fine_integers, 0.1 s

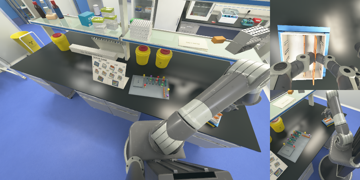R 295 -578 112, 12 -1 -99, 72 -69 9, 0, tips 0 -11 175, 30 95 176, 0 9 177, -30 94 176. Base. Camera 11 153 892, 55 -2 -83, -4 -100 0
29516,-57755,11219,28315,12119,1668,0,0,-1092,17492,3034,9477,17619,0,860,17699,-3034,9423,17630,0,0,0

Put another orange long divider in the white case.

29407,-57884,10901,28211,12092,1426,0,0,24,16969,3034,9440,17635,0,-909,16888,-3034,9411,17633,0,0,-4
